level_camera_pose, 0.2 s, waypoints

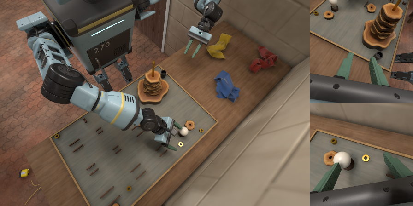R 134 699 130, 67 71 -21, -30 -1 -95, 95. L 210 592 556, -40 70 -59, -83 0 56, 36. Base. Camera 794, 4 91 41, 100 -4 0
R533675283567571479470499405095 L552648389460570441417500556036 B500500500

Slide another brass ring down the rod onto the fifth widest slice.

R537678280567571477468499405095
